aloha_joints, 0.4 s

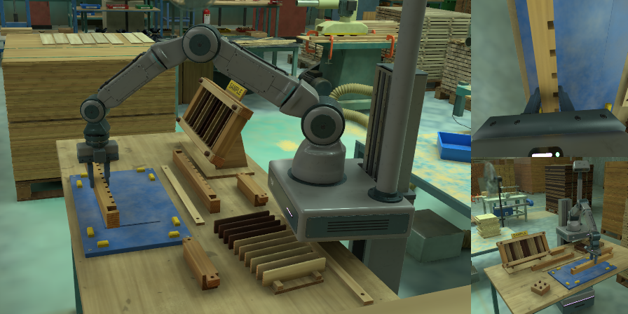R joints 17 55 5 75 -5 51 67, 666 -153 111, 0 1 -100, -98 -20 0, 32. Torso joints 612. Base. Camera 547 1346 754, -17 -92 -35, -98 17 4
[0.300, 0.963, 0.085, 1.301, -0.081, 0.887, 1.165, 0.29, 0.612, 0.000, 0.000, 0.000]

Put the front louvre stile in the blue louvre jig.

[0.329, 1.095, 0.069, 1.124, -0.076, 0.920, 1.137, 0.00, 0.612, 0.000, 0.000, 0.000]
